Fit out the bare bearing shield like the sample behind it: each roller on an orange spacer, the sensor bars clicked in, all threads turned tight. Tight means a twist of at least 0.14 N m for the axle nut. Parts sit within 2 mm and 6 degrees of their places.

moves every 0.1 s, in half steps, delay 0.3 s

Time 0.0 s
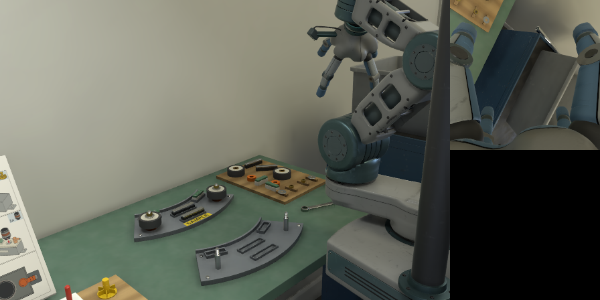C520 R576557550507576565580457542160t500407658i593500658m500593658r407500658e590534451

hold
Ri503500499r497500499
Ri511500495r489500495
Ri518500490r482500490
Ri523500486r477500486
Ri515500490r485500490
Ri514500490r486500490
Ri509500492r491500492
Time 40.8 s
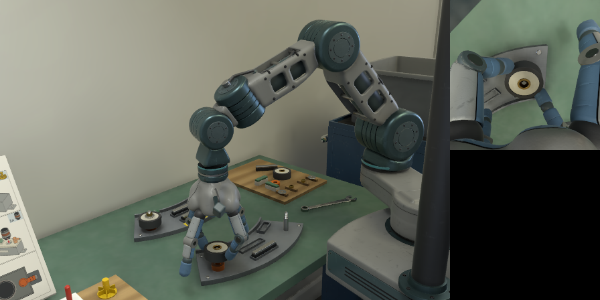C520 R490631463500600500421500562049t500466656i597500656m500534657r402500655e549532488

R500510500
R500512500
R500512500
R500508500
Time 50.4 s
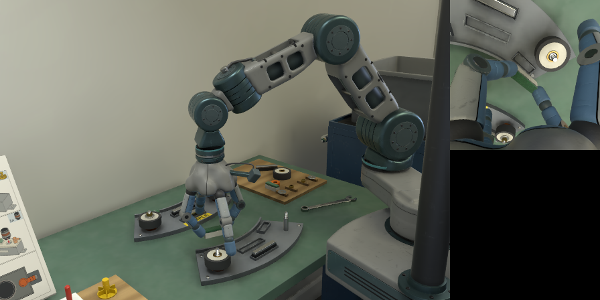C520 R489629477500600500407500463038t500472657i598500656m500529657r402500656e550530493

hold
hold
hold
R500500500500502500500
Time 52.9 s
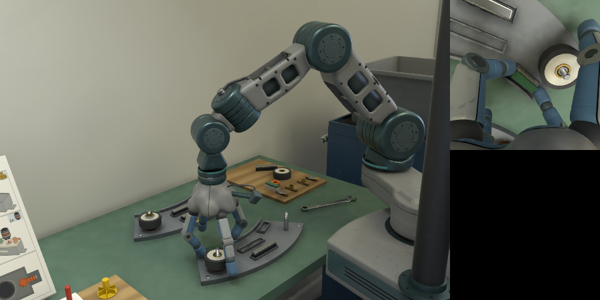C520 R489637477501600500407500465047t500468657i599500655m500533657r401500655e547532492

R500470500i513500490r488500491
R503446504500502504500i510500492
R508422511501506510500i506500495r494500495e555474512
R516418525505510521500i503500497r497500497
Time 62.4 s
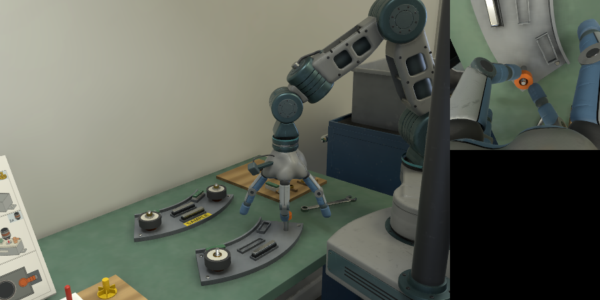C520 R531630502500600500514500599022t500480657i598500656m500520657r403500656e587521502

R500510500
R500510500
R500510500
R500510500
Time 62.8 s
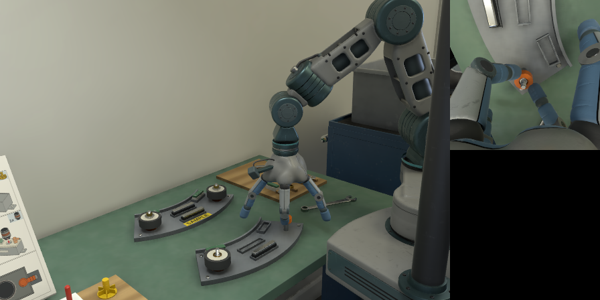C520 R531633502500600500514500599022t500480657i598500656m500520657r403500656e586521502

R500510500
R500510500
R500510500
R500510500
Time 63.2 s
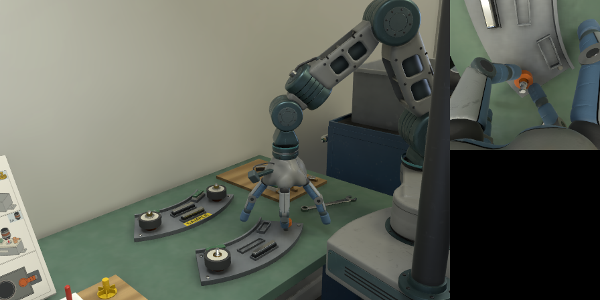C520 R530635502500600500514500599022t500480657i598500656m500520657r403500656e584522502

R500510500
R500512500
hold
R500504500
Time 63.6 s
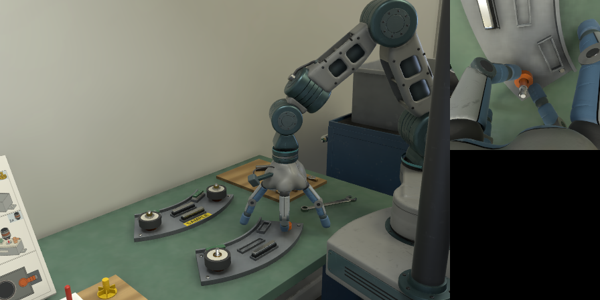C520 R530637502500600500514500599022t500480657i598500656m500520657r403500656e583522502

hold
hold
Rt500507497i499500500m500490496
R500500500t500502499i499500500m500497499
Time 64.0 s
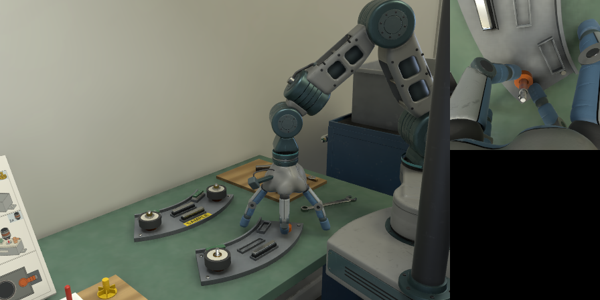C520 R530638502500600500514500599025t500478657i598500656m500522657r403500656e582523502

Rt500499500i501500500m500501500
Rt500497500i501500500m500503500
Rt500496500m500504500
hold
Rt500497500i507500496m500503500r492500496
R502488501i511500493r488500494
R502468501i514500492r485500492
R501440503503500504500i514500491m500501500r485500490
R501414507506502510500t500499501i512500491m500501500r486500490
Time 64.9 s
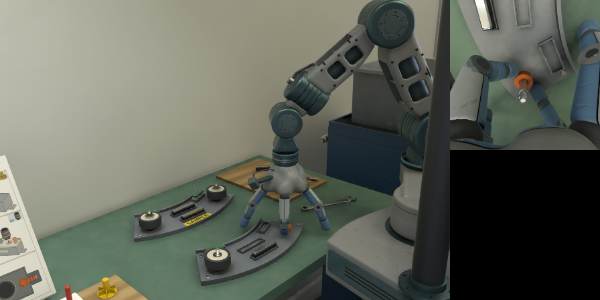C520 R530638502500600500514500599032t500474657i601500654m500526657r400500654e583522502

R503412515511506517500i510500492r489500491
R504430527519510528500i508500494r493500494
R501444548519516531500r496500496e583490486
R502448576516526525500
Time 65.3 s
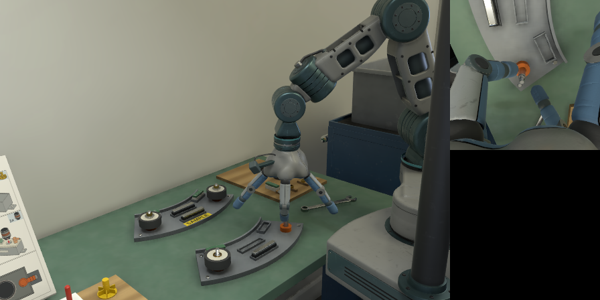C520 R530624503495600503515498599035t500473657i617500644m500527657r382500643e596518501

R500454600511534517500i501500499r498500499
R498468617506538510500
R498484624502540505500
R500500625500540504500
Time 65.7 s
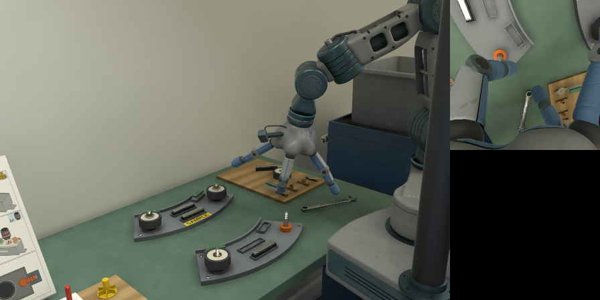C520 R531612516477596517531490595035t500473658i623500639m500527657r377500639e609516500

R499516618497538505500
R497530606497534505500
R497536585492528498500
R496536562483520489500
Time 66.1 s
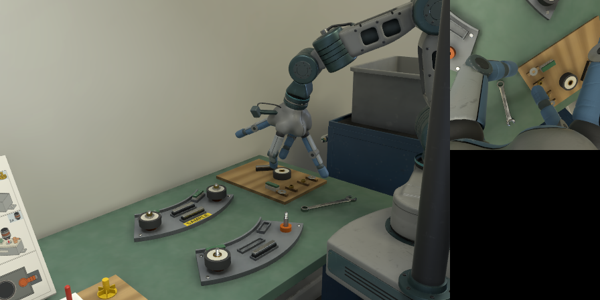C520 R531609542479595524557492582035t500473658i624500639m500527657r376500638e604518504

R496538545475514484500
R497542535469510478500
R497544526470506479500
R497542514482504488500
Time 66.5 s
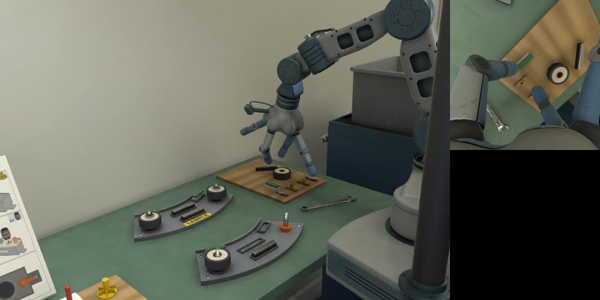C520 R530617559487598518571496570035t500473658i624500639m500527657r376500638e592522515

R502528505491502495500
R503512499
hold
hold
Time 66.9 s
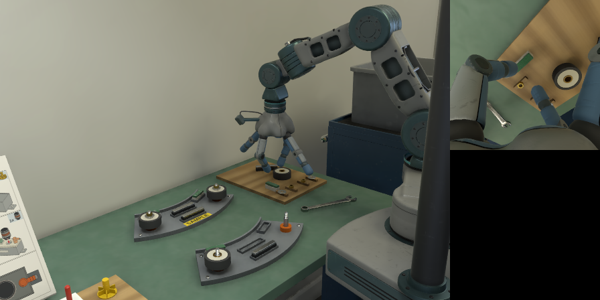C520 R530626563500600500574500567035t500473658i624500639m500527657r376500638e582528524

hold
R495508502t500505500m500496500
R487520502
R482526504m500496500
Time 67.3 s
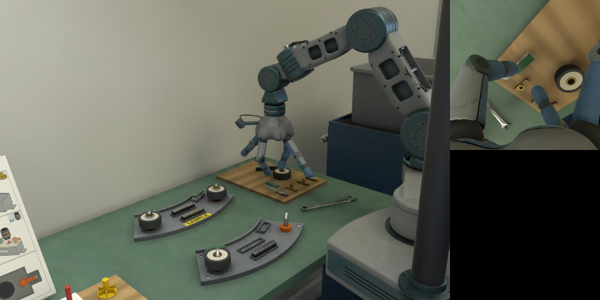C520 R530626563500600500574500567035t500473658i624500639m500527657r376500638e582528525

R484528505t500503498m500495498e483522511
R490532501t500501500m500500501
R498532499m500499500
R500526500
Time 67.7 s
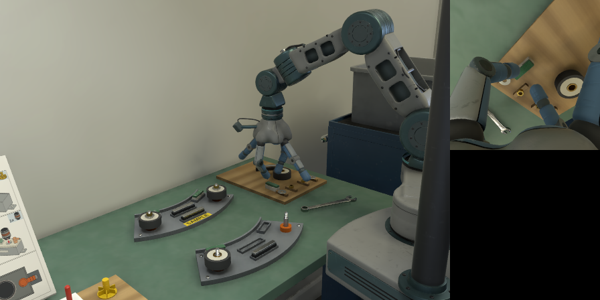C520 R528630563500600500574500567027t500477658i624500639m500523657r376500638e579531527

R500520500
hold
hold
hold
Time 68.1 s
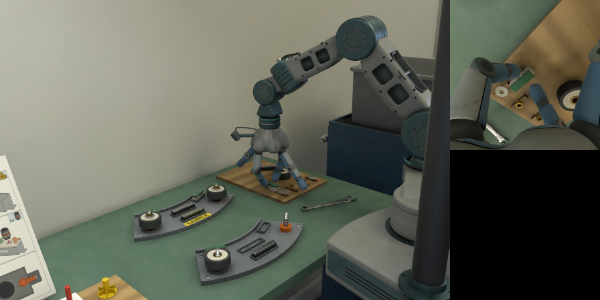C520 R527636564500600500574500567025t500478658i624500639m500522657r376500638e577533528

R500500500
hold
Rt500505500m500496500
hold
Rt500506500m500496501
Rt500506500m500496501
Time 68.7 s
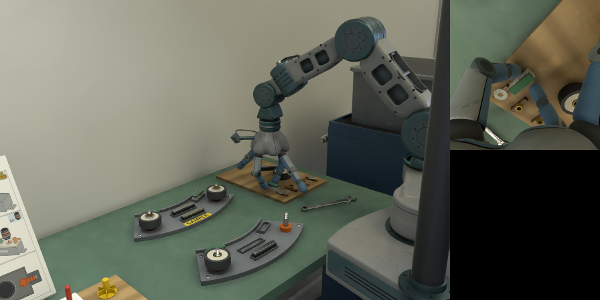C520 R527637563500600500574500567025t500478658i624500639m500522657r376500638e577534528

Rt500506500m500495500
Rt500506500m500494500
Rt500503498m500495497
Rt500507495i498500502m500488493r503500502
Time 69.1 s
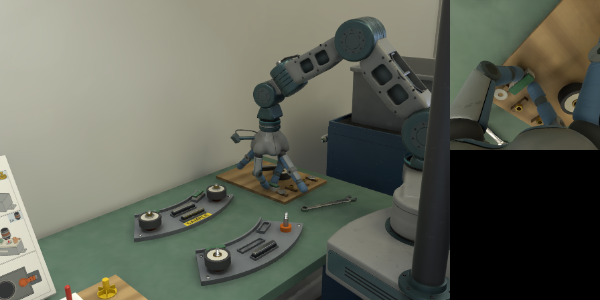C520 R527637563500600500574500567013t500486658i624500639m500517658r376500638e577534528

Rt500511493i494500505m500482489r506500505
Rt500512493i493500506m500481489r507500506
R500490500i493500506r507500505
R500470500i493500505r507500505
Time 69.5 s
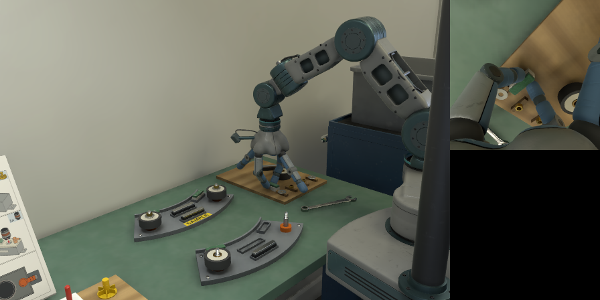C520 R527637563500600500574500567009t500487657i623500639m500516658r378500639e577534528

R499444497504498502500i493500505r507500505
R499422490509492505500i493500505r507500505
R500418479519484511500i493500505r507500505
R499432465534474521500i493500505r507500504
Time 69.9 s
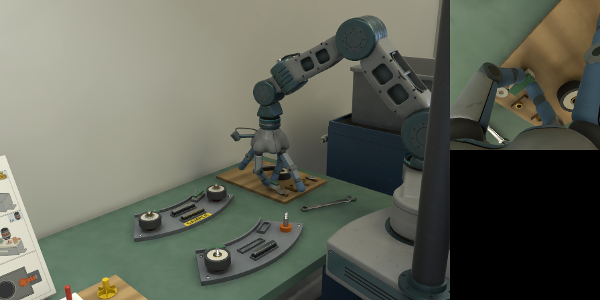C520 R527633564499600500574500567008t500488657i614500646m500515657r386500646e579531526

R496446452540462522500i496500503r507500504
R494452440534450514500i499500500r508500504
R489460432523440499500i503500498r508500504
R487470427515434490500
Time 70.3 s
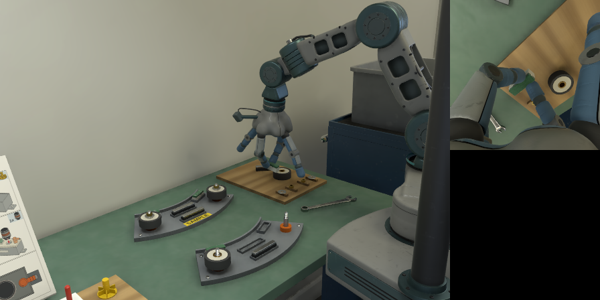C520 R526618558487598517563495577008t500488657i606500652m500515657r394500651e592522512

R488476423510432485500
R488482423510432485500
R486490422510430485500
R486496422510430485500
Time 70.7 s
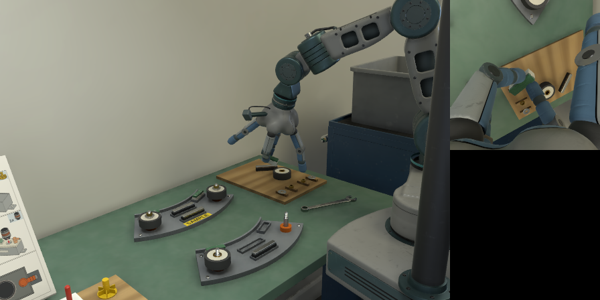C520 R524610544478594525524481595008t500488657i608500651m500515657r402500655e600518505

R488502423512430486500
R488506423511432488500
R487512424510432490500
R487520424509432487500
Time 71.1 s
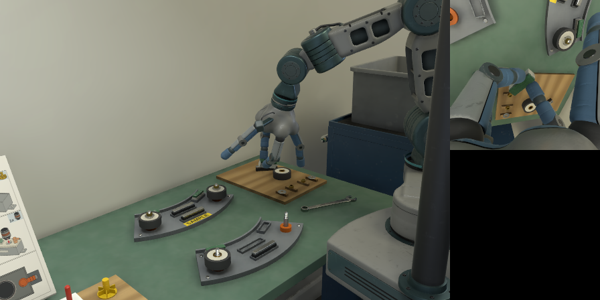C520 R521608527476595521472472592008t500488657i608500651m500515657r403500656e601517503

R488528430503436481500
R488536439493444471500
R487544457485456465500e420518500
R489548474483472464500
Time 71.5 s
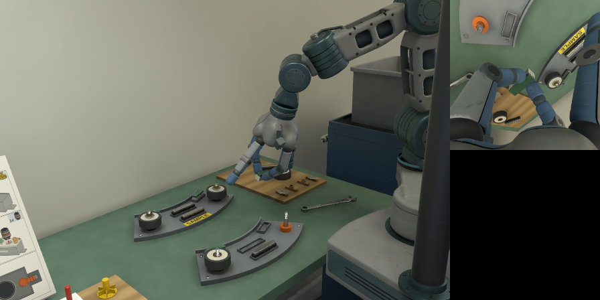C520 R518611511475596516429471564008t500488657i608500651m500515657r403500656e597517502

R497556489488488473500
R497566496493496487500
R500562500497500496500
R502546501
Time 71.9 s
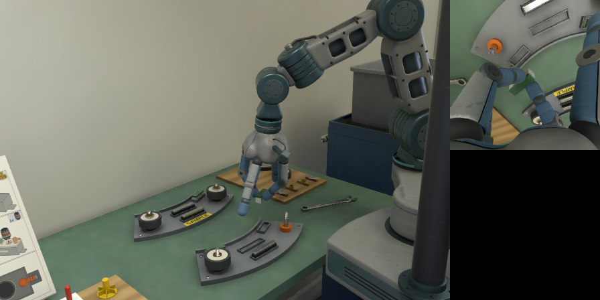C520 R517621502497600502410496543008t500488657i608500651m500515657r403500656e580521503

R500528500
R500512500
hold
hold
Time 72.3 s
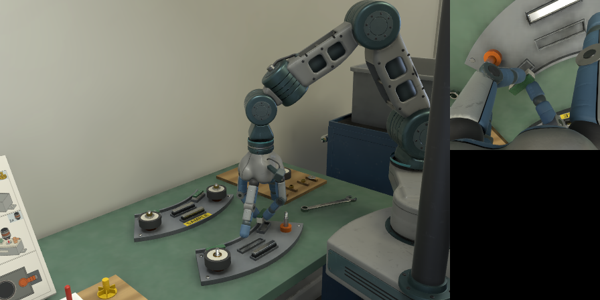C520 R517632502500600500409500542008t500488657i608500651m500515657r403500656e574524503

R502500501
R504502497500498500500
R505506498
R503510499
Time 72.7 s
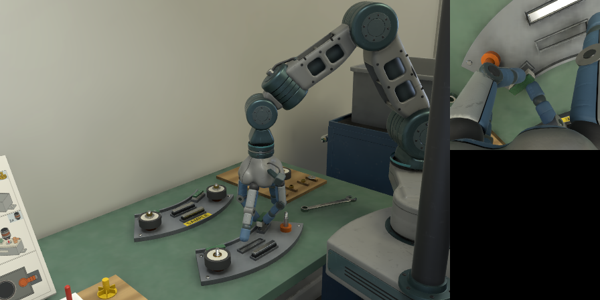C520 R517633502500600500409500542008t500488657i608500651m500515657r403500656e574524503

R500510500
R500510500
R500510500
R500512500
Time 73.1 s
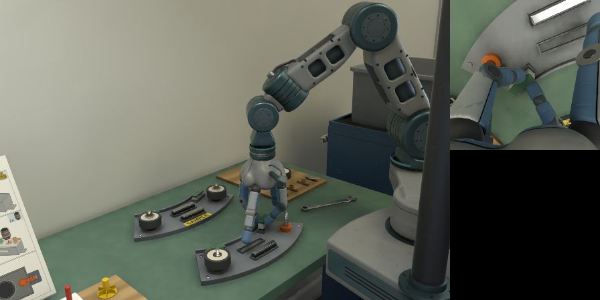C520 R517635502500600500409500541008t500488657i608500651m500515657r403500656e573524503

R500508500
R500504500
hold
hold
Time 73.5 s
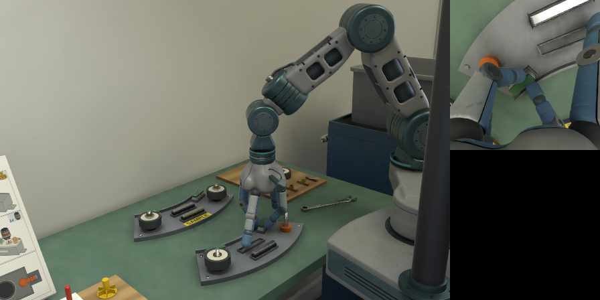C520 R517637502500600500409500541008t500488657i608500651m500515657r403500656e572525503

R500500500t500506497m500491495
Rt500501500m500501500
Rt500498500m500502500
Rt500496500m500504500
Rt500492499i504500497m500507500r492500496
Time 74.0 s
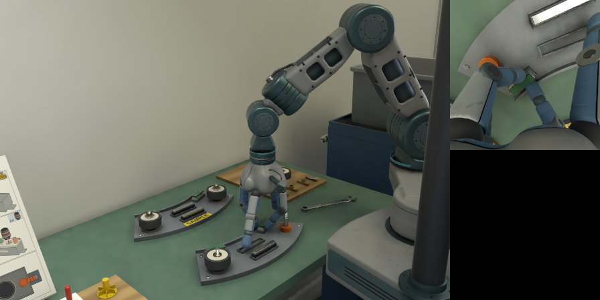C520 R517637502500600500409500541010t500487657i608500651m500516657r403500656e572525503

Rt500492500i507500495m500509501r485500492
Rt500495500m500510501r485500491
Ri506500495m500510502r486500490
R499490502t500488500i506500495m500523502r486500490
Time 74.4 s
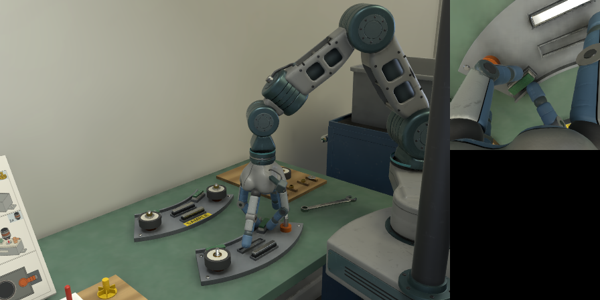C520 R517637502500600500409500541019t500479657i611500649m500518656r396500653e572525503

R499470502t500480500i507500494m500535501r490500493
R503444504500500504500i507500494m500522500r493500495
R503420511505500512500m500507500r497500497
R508418523512500520500i503500497m500496500
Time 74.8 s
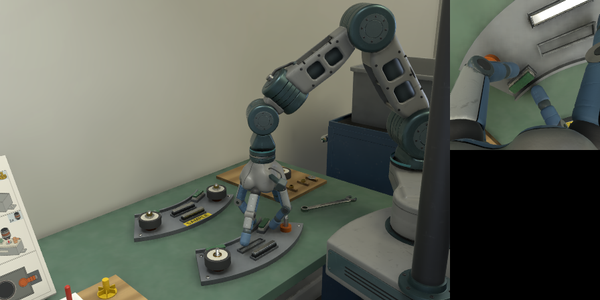C520 R517634502500600500409500541051t500468657i619500643m500538657r379500641e574524503

R513436534518502530500m500495501
R516454550521502532500i501500499
R521460571520502522500
R522462589515504510500
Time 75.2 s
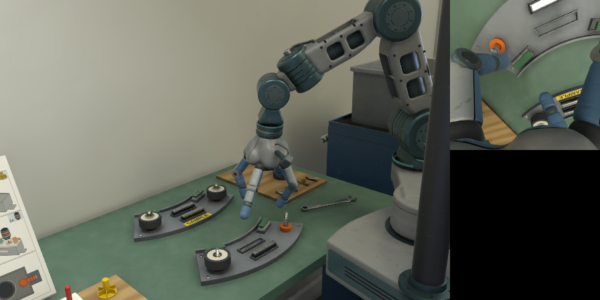C520 R518619507485599508410483541067t500458657i623500639m500544657r377500639e590518502

R522468606511504501500
R526476615511504497500
R527486617509504496500
R527494617507504495500
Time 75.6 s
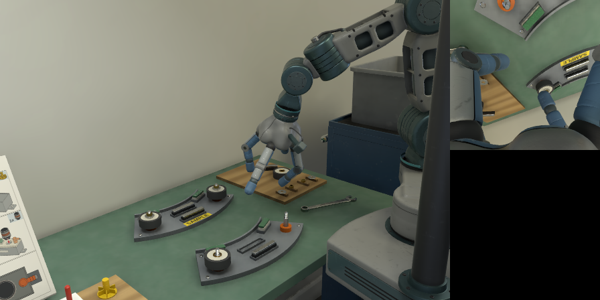C520 R523611525475595519414470540066t500458657i624500638m500543658r376500639e602516503

R526500619507504495500
R524506618507504495500
R525514616509504496500
R525522609506504497500
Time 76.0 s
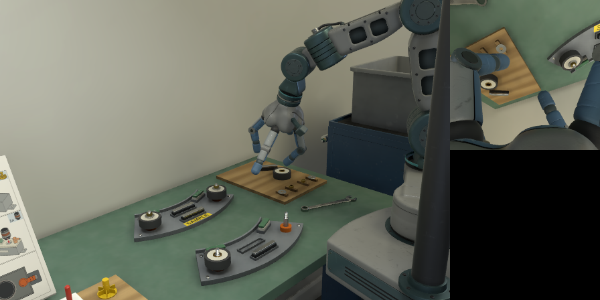C520 R529609550479595525413471540066t500458657i624500638m500543658r376500639e601517506

R522528601500504496500e475522546
R518530585491504491500e468532555
R514532567481502485500e456534565
R508536552471502482500
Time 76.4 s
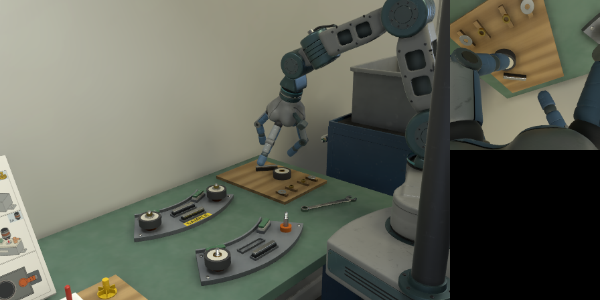C520 R534613573483595527413473542066t500458657i624500638m500543658r376500639e596520515

R504542543465502481500
R505542532470502484500
R504538518482500490500
R502526505
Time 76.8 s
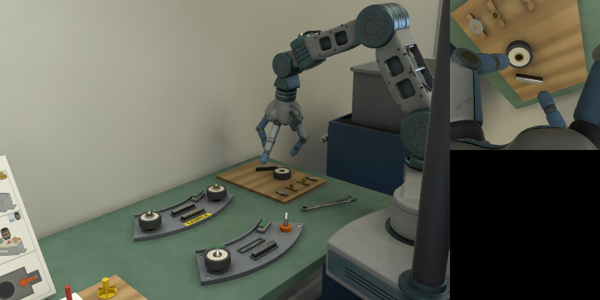C520 R537621585496600508412493546066t500458657i624500638m500543658r376500639e585529531

R500512500
R500502500500500500500
hold
hold
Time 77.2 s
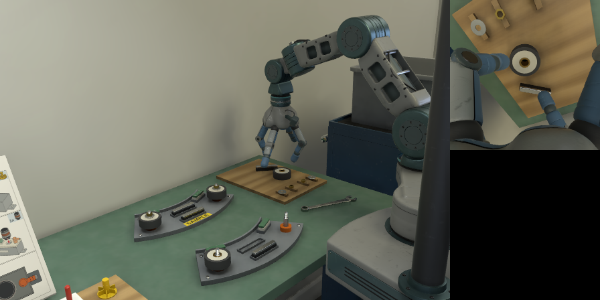C520 R537626587500600500412500547066t500458657i624500638m500543658r376500639e581533537

R503514490
R505530482
R505540482
R505544491
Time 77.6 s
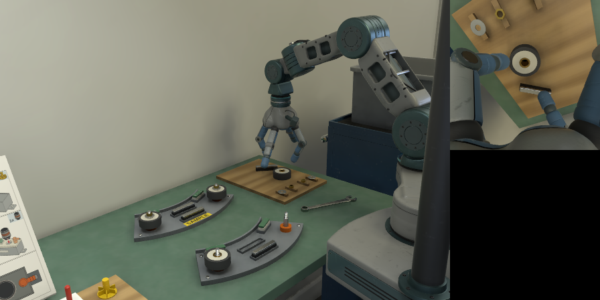C520 R538627587500600500412500547066t500458657i624500638m500543658r376500639e581533537

R502538496
R501526498
R498512499
hold
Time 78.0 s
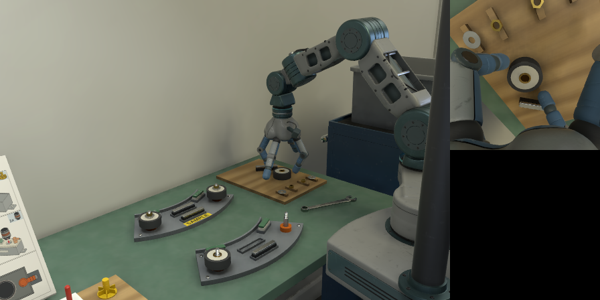C520 R539636584500600500412500547066t500458657i624500638m500543658r376500639e580535537

R500500500
hold
hold
Rt500505500m500494500
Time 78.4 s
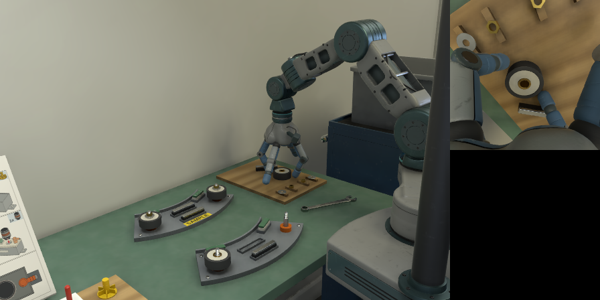C520 R538638584500600500412500547066t500458657i624500638m500543658r376500639e579536538

hold
Rm500494500
Rt500505500m500494500
Rm500494500
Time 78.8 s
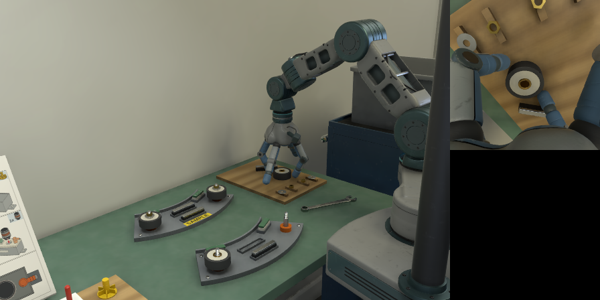C520 R538638584500600500412500547059t500461657i624500638m500539658r376500639e580536538

Rt500505500m500494499
Rt500503499i499500501m500493498
Rt500509497i494500505m500484494r503500502
Rt500515494i493500506m500475489r506500505
Rt500516494i493500506m500475489r507500506
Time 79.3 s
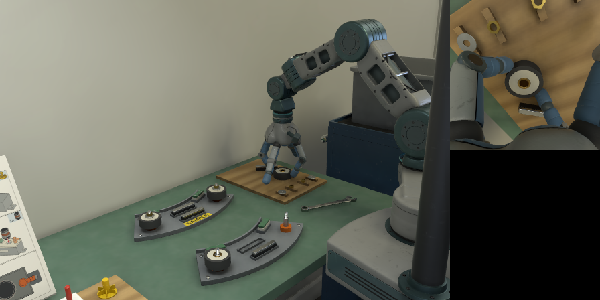C520 R538638584500600500412500547052t500465658i624500638m500535658r376500639e580536538

R500488500t500517494i493500505m500474489r507500505
R500468500t500516494i493500505r507500505
R498442495504502502500i493500505r507500505
R499418486511504506500i493500505r507500505
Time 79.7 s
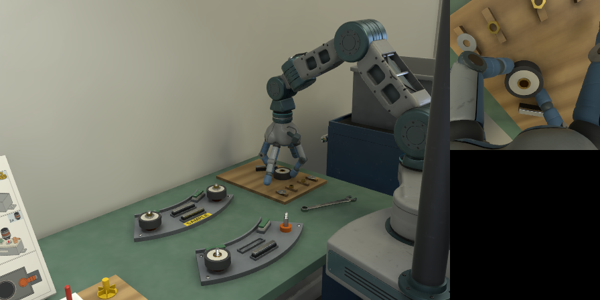C520 R539637584500600500412500547049t500466657i616500645m500534657r383500644e580535538

R499414472521506511500i493500505r507500505
R499430456535508519500i493500504r507500504
R499450443538512523500i494500504r507500504
R499460436527514522500
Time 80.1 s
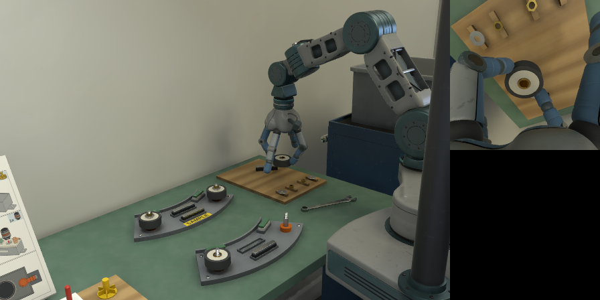C520 R538622582496600508413492549049t500466657i608500650m500534657r391500650e586527529

R496464423511518517500i496500502r506500503
R492468402498522512500i499500500
R490472385490524510500
R489480378487526511500i499500500r503500501
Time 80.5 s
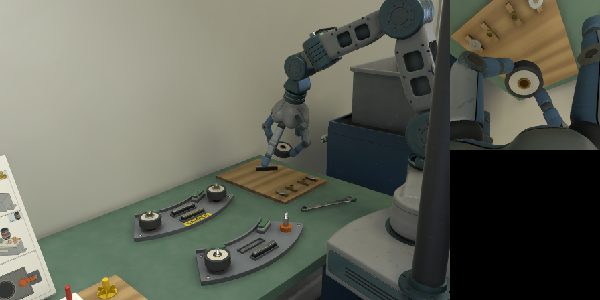C520 R537613568483594529422469554049t500466657i602500654m500534657r398500654e600519511

R490490376485528510500i497500501
R488498375484526509500
R488506375483526511500i497500501e520500484
R488514375483526511500
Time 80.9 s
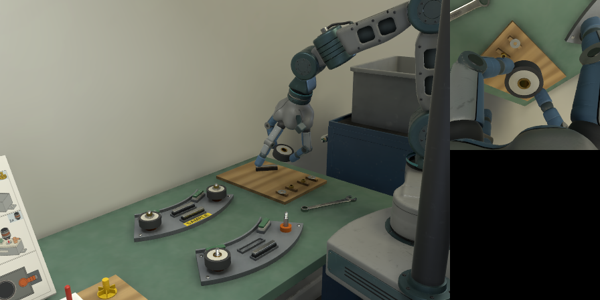C520 R535608543480594526436467570049t500466657i600500655m500534657r402500656e609516503

R491524379480526503500
R487534390473524492500
R486544413471520482500
R492546436473514474500
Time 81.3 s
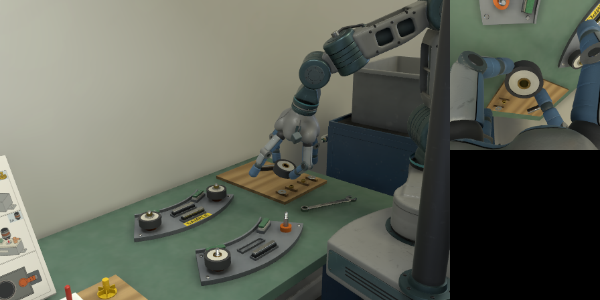C520 R533611517478596519454472584049t500466657i597500656m500534657r403500656e611516501

R494544460478508474500
R494538481484504480500
R498526492491502488500
R498512499
